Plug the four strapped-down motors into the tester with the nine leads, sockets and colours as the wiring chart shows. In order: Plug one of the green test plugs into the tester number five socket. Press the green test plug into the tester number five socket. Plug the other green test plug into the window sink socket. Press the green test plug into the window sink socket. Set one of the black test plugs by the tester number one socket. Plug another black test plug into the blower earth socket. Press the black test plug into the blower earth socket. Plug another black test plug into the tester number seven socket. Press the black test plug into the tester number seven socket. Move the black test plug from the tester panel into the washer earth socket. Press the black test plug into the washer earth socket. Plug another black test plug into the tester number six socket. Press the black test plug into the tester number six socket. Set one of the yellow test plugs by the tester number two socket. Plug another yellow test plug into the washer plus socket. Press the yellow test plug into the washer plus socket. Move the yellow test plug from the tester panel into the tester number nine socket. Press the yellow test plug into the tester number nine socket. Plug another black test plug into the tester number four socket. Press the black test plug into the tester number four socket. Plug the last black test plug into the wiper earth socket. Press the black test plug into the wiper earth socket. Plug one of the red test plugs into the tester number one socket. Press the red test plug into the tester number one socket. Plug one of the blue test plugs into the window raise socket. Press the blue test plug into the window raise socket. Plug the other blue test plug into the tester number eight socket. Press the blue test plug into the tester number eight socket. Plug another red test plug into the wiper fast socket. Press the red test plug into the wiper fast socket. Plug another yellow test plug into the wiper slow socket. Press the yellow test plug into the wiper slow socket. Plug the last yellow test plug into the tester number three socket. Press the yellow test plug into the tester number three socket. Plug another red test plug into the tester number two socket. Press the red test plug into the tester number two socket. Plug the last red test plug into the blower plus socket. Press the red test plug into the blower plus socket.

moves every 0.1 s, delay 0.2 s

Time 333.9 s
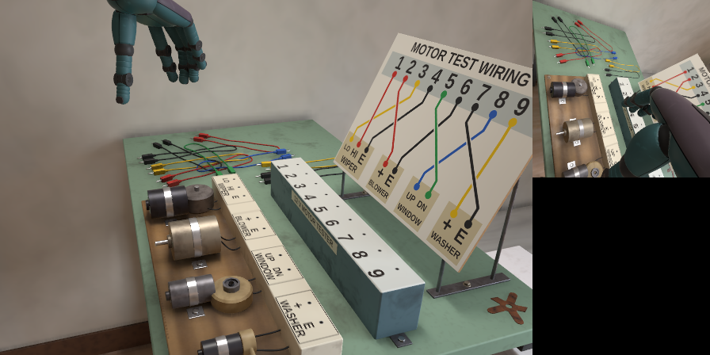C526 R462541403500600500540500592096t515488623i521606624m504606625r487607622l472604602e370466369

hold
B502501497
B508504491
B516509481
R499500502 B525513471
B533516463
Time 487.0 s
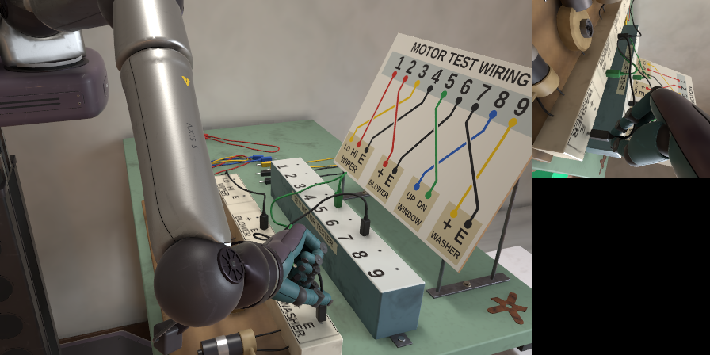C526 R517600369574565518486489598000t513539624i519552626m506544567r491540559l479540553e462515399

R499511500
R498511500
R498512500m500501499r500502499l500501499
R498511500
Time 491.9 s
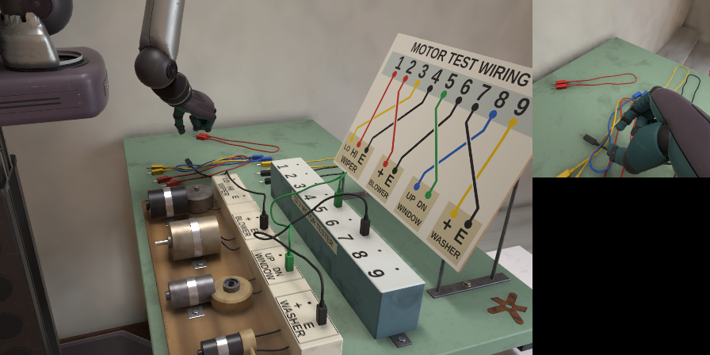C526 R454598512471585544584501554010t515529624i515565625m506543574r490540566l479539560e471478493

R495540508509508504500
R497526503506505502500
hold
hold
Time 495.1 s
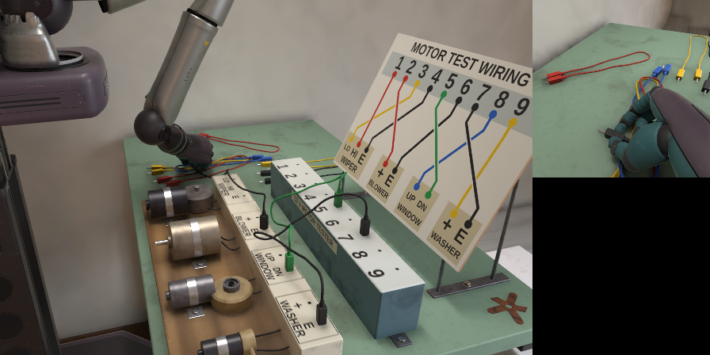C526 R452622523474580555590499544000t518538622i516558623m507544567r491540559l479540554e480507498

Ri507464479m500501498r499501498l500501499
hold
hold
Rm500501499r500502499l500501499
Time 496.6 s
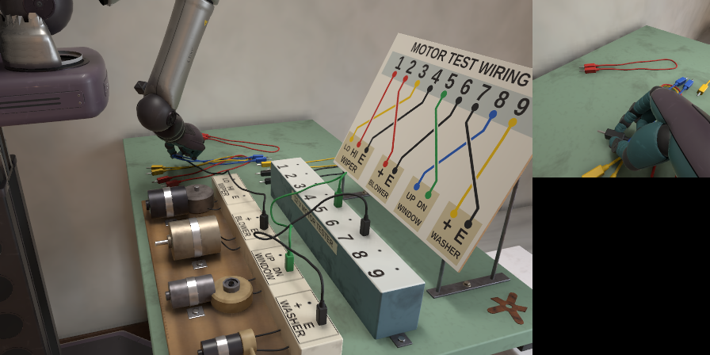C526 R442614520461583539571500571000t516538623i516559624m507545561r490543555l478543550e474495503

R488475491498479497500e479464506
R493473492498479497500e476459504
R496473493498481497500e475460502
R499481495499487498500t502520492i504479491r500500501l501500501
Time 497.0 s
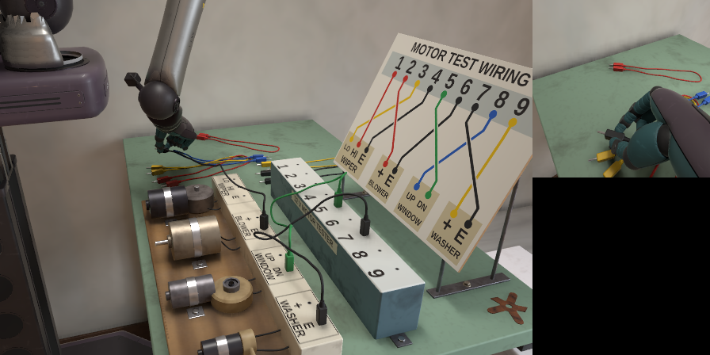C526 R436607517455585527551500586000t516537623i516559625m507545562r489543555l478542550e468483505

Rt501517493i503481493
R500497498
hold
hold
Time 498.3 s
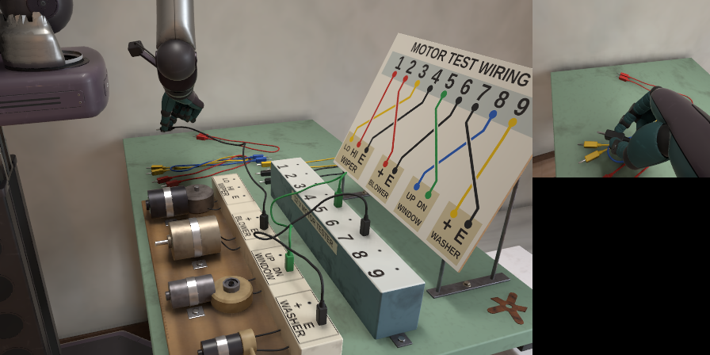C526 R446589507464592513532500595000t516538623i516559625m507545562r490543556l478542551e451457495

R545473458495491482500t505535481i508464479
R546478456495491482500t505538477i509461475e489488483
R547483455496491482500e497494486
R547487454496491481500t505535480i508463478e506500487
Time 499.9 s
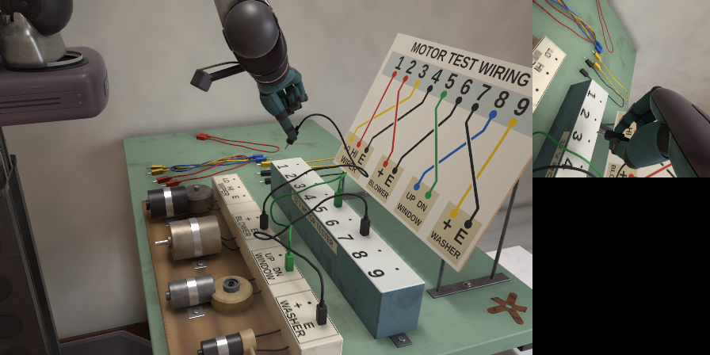C526 R515575446548588505490500599000t516537624i516558625m507545562r490544555l478542551e467463463

R545517455503491481500t503521491i504480491
R539529462504492481500t503525489i505476489
R529539470504492481500t504529486i505472486
R513542479504493483500t505532483i504468482
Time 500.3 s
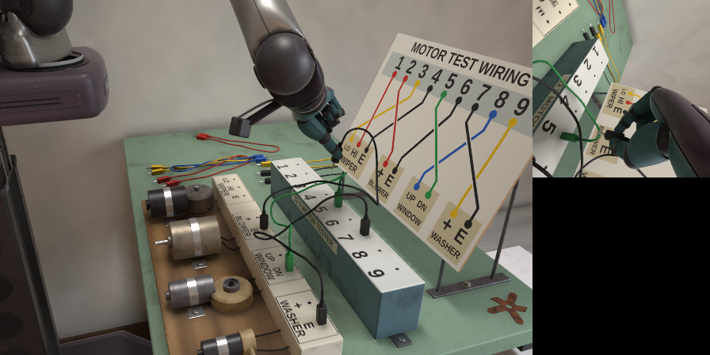C526 R532579431564575514478500598000t516537624i518558625m507545562r490543556l478542551e476478447

R497537483503494486500t506536480i507465479
R486524485502496490500t507539477i509462476
R483512486t505534482i507465481r500501500
R487503490t503527487i505472486m500500499r500501499l500501499
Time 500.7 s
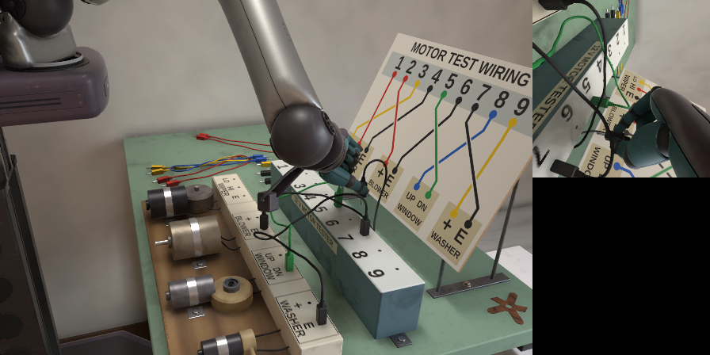C526 R537592424575561524470500595000t515538623i516558625m507545562r490543556l478542551e480492435

Rt503519492i504479491
Rt503517494i503481493l500500499
R498499500t503516494i503482493l500499500
Rm500500501
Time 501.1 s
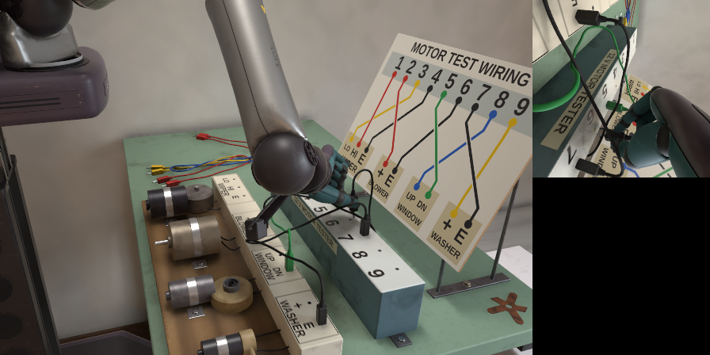C526 R533593420577559525469500595000t514538623i516559625m507545562r490544555l478543550e479494433

Rt502516495i502483494r500500501
Rl501500501
hold
R498499501
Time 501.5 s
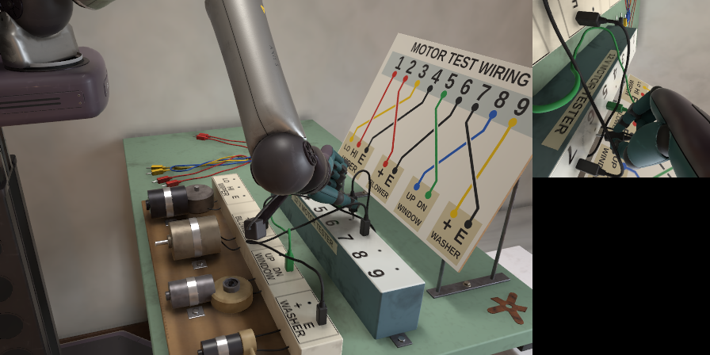C526 R533593420577559525469500595000t514537624i516558625m507545562r490544555l478542550e479493433

Rt503515495i503484494
Rt503514496i503485495
R499499501t502513496i502487495
Rt502512496i502487496
Rt502511496i501488496
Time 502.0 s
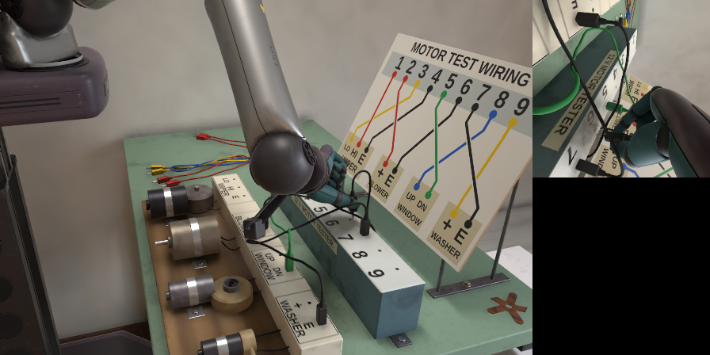C526 R533593420577559525469500595000t514537624i517558626m507545562r490544556l478542551e479493433

Rt502511497i502489497
R498499500503500502500t502509497
R498499500508500506500i502490497
R498500500510500507500i501490497r500499500
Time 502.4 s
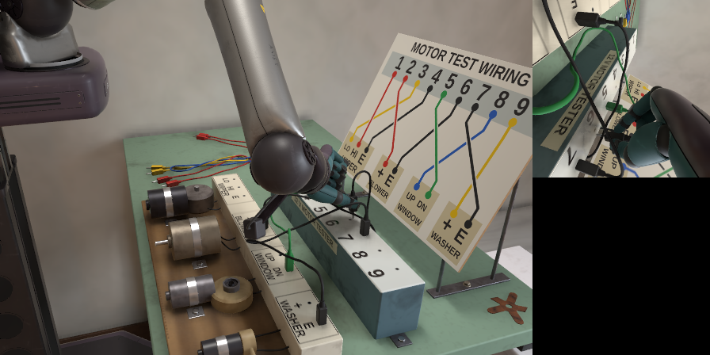C526 R533593420577559525469500595000t514537624i516559626m507545562r490544556l478542551e479493433

R499501500t501508498i500491497m500499501r500499501l500500501
R498503500i500492497m500499502l501499501
R499504501501500501500r500499501l501499502
R499505501t501508498m499500502r500499501
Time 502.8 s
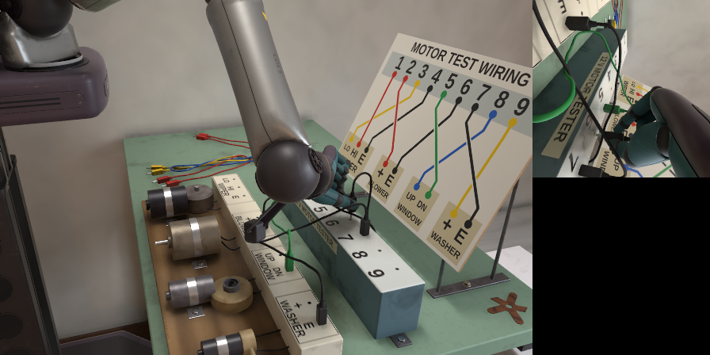C526 R533594420573562530470490595001t514536625i516558626m507545563r490543557l478542551e479497430

Rr500499501
Rt502509498i501491498
Rt503510497i502490497
Rt503511496i502488496m500500499r500501499l500501499
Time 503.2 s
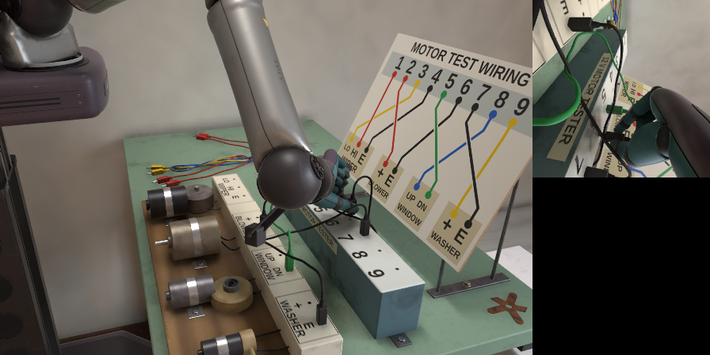C526 R533595420572562530470489595000t513536625i516558626m506544565r490542558l479541553e479498430

Rt503511497i502488496r500501498
Rt503512497i502487496
R499499500t503518494i503481493
Rt504523491i504477490
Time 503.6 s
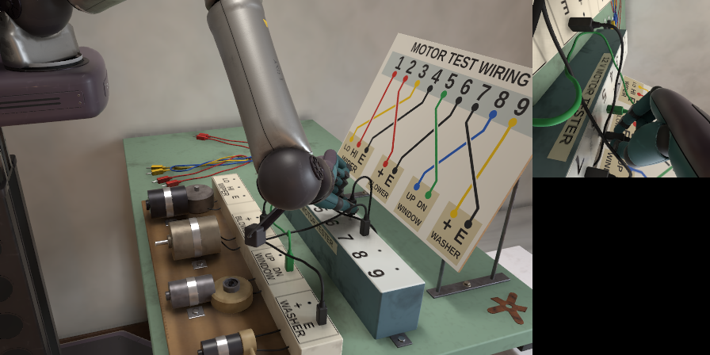C526 R533595420572562530470489595000t513536624i516558626m506544564r490543557l478542552e479498430

R499500499t504523491i504476490m500501499
R499501499t503517494i503483493l500500499
R498502499t502514495i501485494
R499503499t503516494i501482493
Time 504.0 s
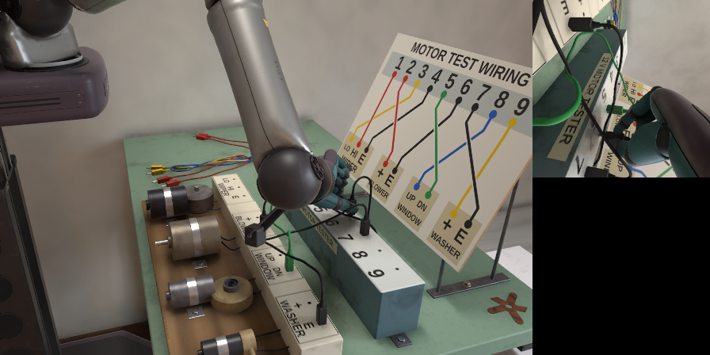C526 R533595420572562531470489595000t514537624i518558626m506545564r490543556l478542552e479498430

R499503499t503519493i503480492
R499503500t504521492i504478491
R499504500t504523491i504476490
R499504500
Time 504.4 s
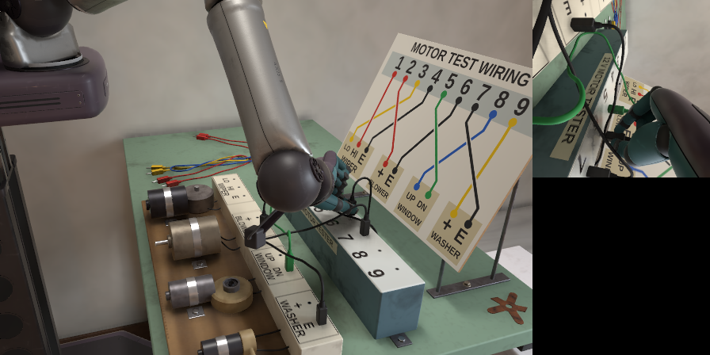C526 R533596420572562531470489595000t513538624i516559626m506545563r490543556l478542551e479499429

Rt504522491i503476490
Rm500500499
hold
hold
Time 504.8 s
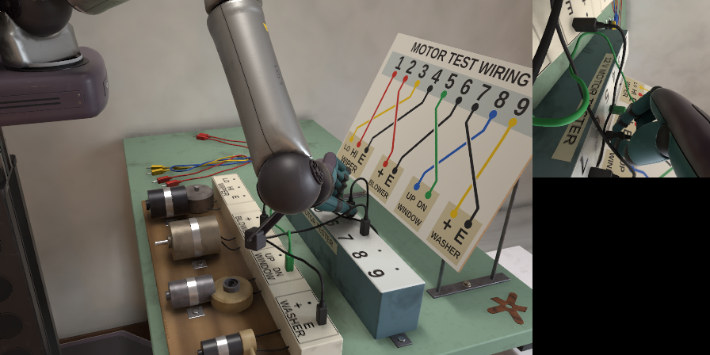C526 R533596420572562531470488595000t513538624i516559626m506545563r490543556l478542551e480499429

hold
Rt504519493i504478491m500499501l500500501
R499500501t503509496i502487495m500498504r500499502l501499503
Rt503498500i501499499m500500506r500498507l501498506
R499499501t503494500i500503499m500499507r500498509l501498507
R500494501t503494500
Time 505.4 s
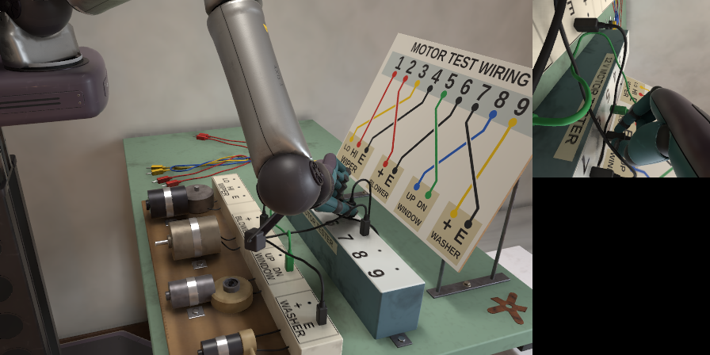C526 R533597420572562531470489595000t513537624i516559626m506544565r490542557l478541553e480499429

R502488502t502495500i499503500m500500502r500500504l500499503
R503484503i499501500m500500502
R502485504t499500500m500500502l500500501
R501490503m500500502
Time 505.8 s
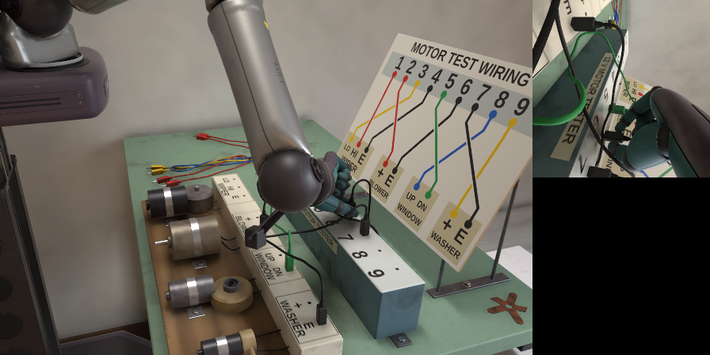C526 R533595420572562530470489595007t516531624i515562625m506544570r490540566l479539559e479497430

Rm500500502
Rm500500502
hold
hold
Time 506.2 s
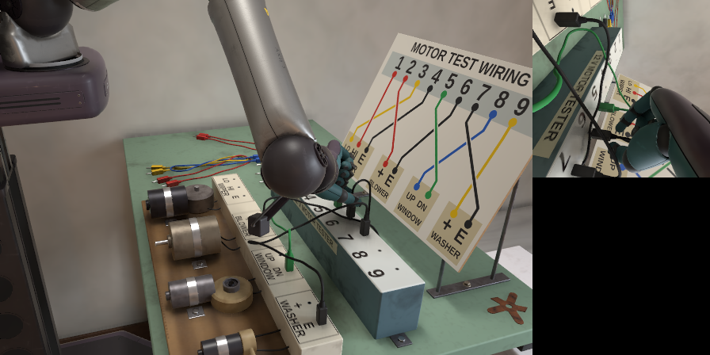C526 R534592421572562530470489595006t515532624i515562625m506543574r490541566l479539560e479495431

Rt500504500i500496500
hold
Rt500504500i500495500
Rt500504500i501495500
Ri501495500
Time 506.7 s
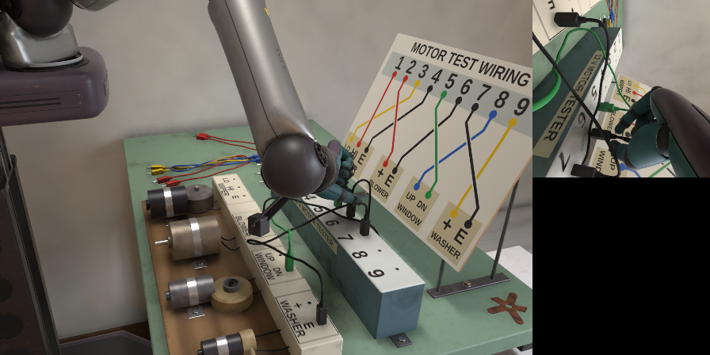C526 R534592421572562530470489595001t515535624i516558625m506543574r490541566l479539560e479495431

Rt500504500i501495500
Rt500501500
Rt501506499i501494498m500500499r500500499l500500499
Rt501511497i501488496m500500497r500500497l501500497
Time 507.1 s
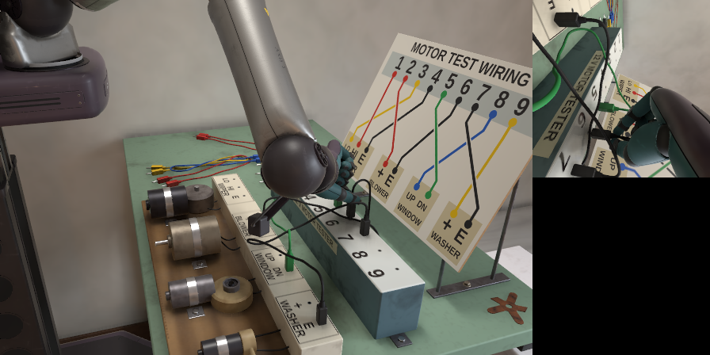C526 R534592421572562530470489595000t515537625i516555626m506543574r490541566l479539560e479495431

Rt501514495i502486494
Rt502514495m500500497r500500497
Rt502514495i503485494m500500497r500500497l501500497
R499501500m500500497
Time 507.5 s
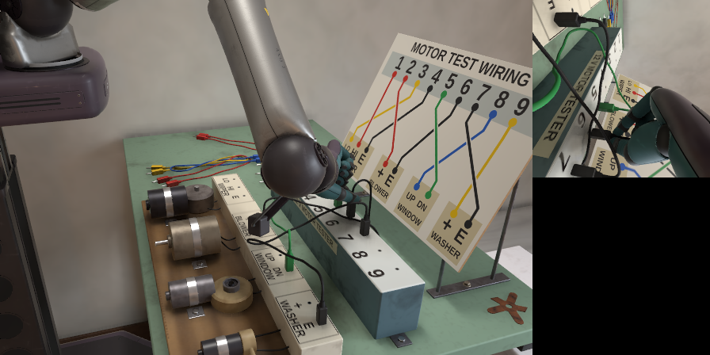C526 R534592421572562530470489595000t515539624i516554625m506544571r490540563l479539557e479495431

R499504500t502514495m500500497r500500497
R498507499t502515495i502484494m500500497r500500497l500500498
R498509499t502516494i502482493m500500497l500500498
R498509499t503517494i502481492m500500497r499501497
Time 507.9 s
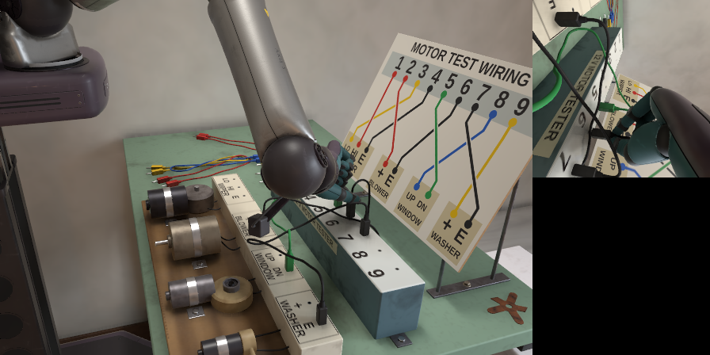C526 R534592421573562531470489595000t514540624i517554626m506544567r491540560l479539554e479496431

R499510499m500500497l500501498
R499511499m500501498
R498514498r500501499
R498514498
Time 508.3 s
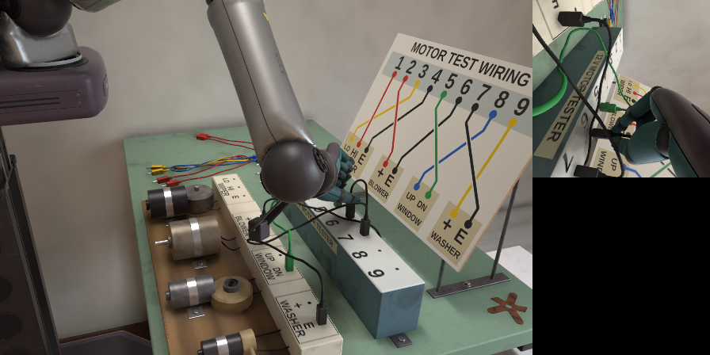C526 R534593421573561531469488594000t514541624i521555626m506544564r490541557l479540552e479497430

Rm500501499r500501499l500501500
hold
hold
R499510497
R499509496
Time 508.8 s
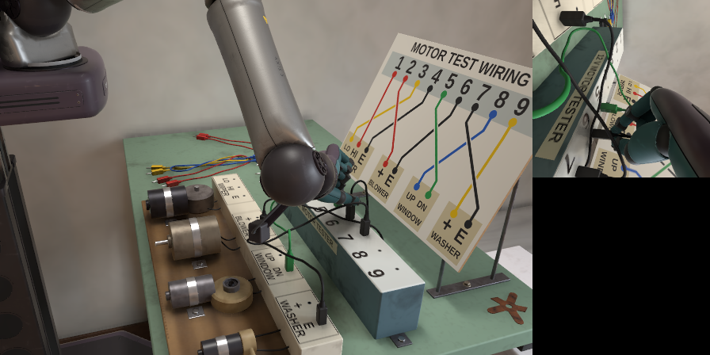C526 R534593421573560532469488594000t513541624i521555626m506545562r490542556l478541551e479498430

R499512496
R499515496
R499516497
hold
hold
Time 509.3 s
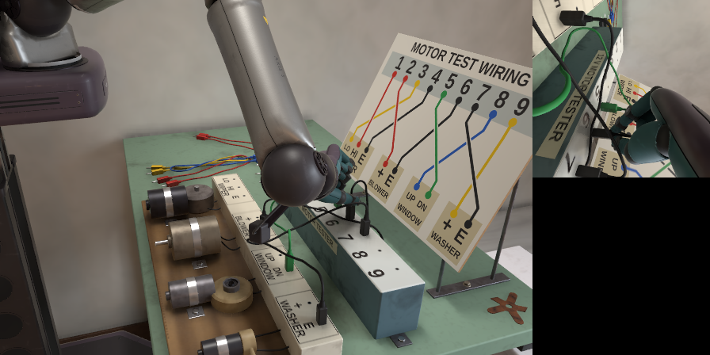C526 R534593421573560532469488594000t513541624i520555627m506545562r490542556l478541551e479498430

R499509498r500501499l500501500
R499503500t503509496i499485493m500499503r500500501l500500501
R499500501t502498499i497496497m500499506r500499504l501498505
R499498501t502490501i496507499m500498508r500499506l501498504
Rt502490501i497509500m500500506r500499505l501498506
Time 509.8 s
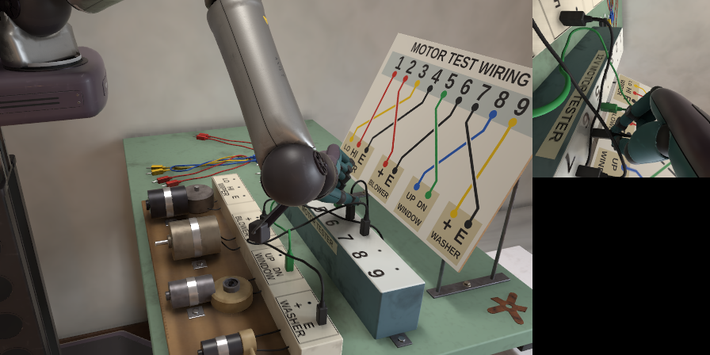C526 R534593421573561531470488595000t513541624i519555626m506545564r490542557l478541552e479497430

Rt501490501i497510500m500500506
Rt500496500i498505500m500499503r500500502l500500504
Rt500499500i499501500m500500502r500500502l500500502
Rt500501500i500499500m500500501r500500502
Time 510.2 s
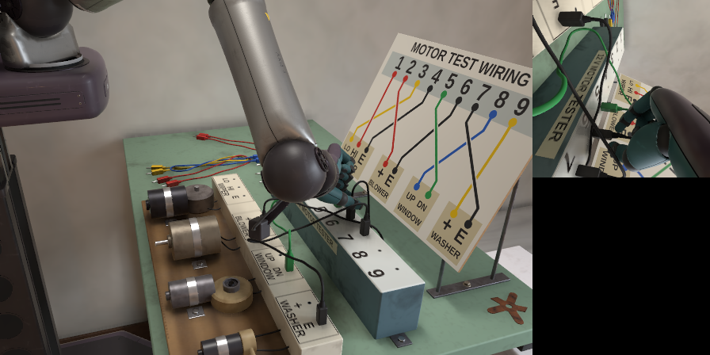C526 R534593421572562530470489595009t515530625i515564625m506544572r490541563l479539558e479496431

Rr500500502
R498502501498500499500
R498509501494500498500r500499501
R497513501492500497500
R497513501492500497500
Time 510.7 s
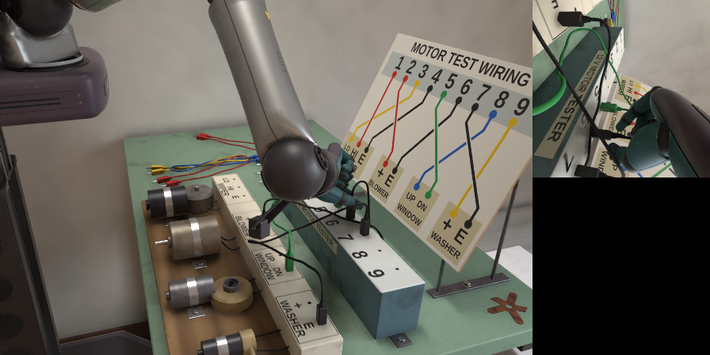C526 R534593421573562530470490595008t515530624i515564625m507544574r490541565l479539560e480496432

R498510501494500498500
hold
hold
hold
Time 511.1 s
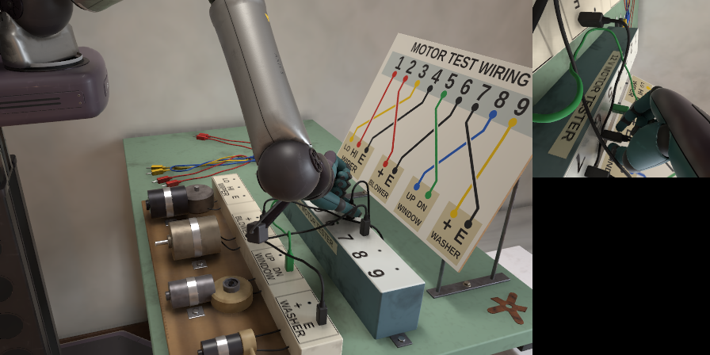C526 R534597421575562525470499595008t515530624i515564625m507544574r490540566l479539560e480496434

hold
Rt500505500i501496500
hold
Rt500505500i500496500
Rt500500499i500496500
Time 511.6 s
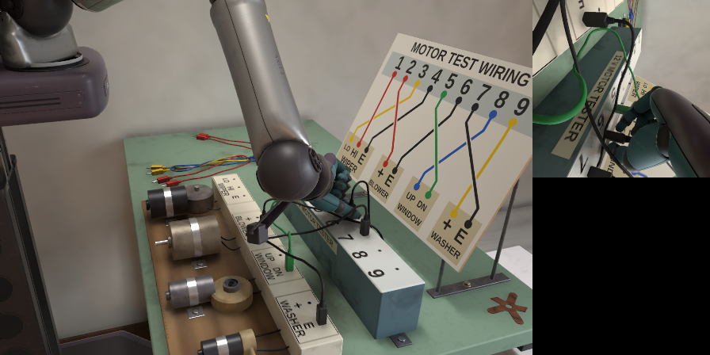C526 R534598421574562524470499595004t515533625i516561625m507544574r490540566l479539560e480496434

Ri500496500
Rt501505499i501497499
Rt501515496i502489495m500500498r500500498l500501498
Rt502523492i503481491m500500497r500500497l501500497
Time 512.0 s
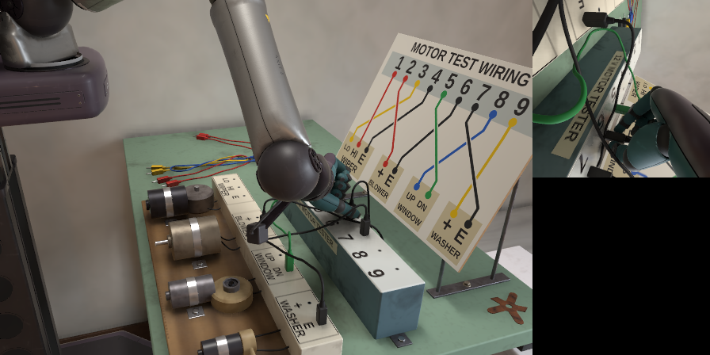C526 R534598421574562524470499595003t515533624i516558626m507544574r490540566l479539560e480496434

Rt503525490i504478490
Rm500500497r500500497l501500497
Rm500500497r500500497
Rm500500497l500500498
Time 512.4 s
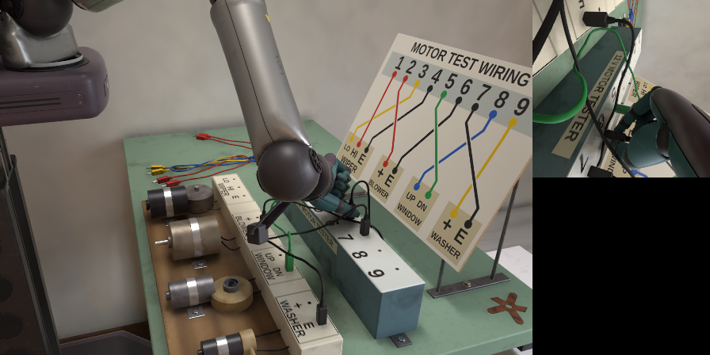C526 R534598421574562524470499595000t515536624i516557625m507544571r490540563l479539557e480496434

Rm500500497r500500497l500500498
hold
Rm500500497r500501497l500501498
R498497501
R498495501m500500497l500501498
R498493501
